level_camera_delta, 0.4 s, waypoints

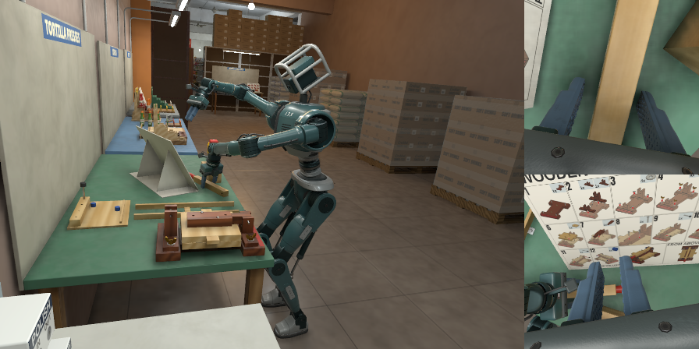R -356 250 1739, -37 82 -43, -75 0 66, 18. L -231 572 1646, -17 97 19, 74 -1 68, 54. Base. Camera 1387, 2 29 96, 100 -8 0

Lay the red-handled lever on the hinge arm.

R500500500 L500502501499500500464
